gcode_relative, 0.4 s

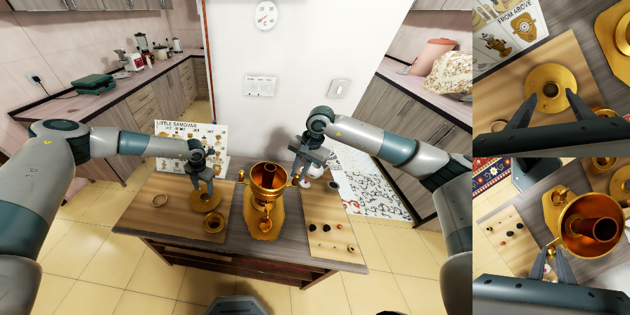R 561 -275 1014, 0 1 -100, 75 66 0, 23. L 603 134 873, 0 0 -100, -51 -86 0, 74. Camera 140 -5 1521, 73 -3 -68, -4 -100 0

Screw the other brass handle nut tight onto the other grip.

T1 G91 G1 X0.1 Y0.1 Z0.0 A-0.2 B0.6 C-40.6 S0.5
T2 G91 G1 X0.0 Y0.1 Z0.0
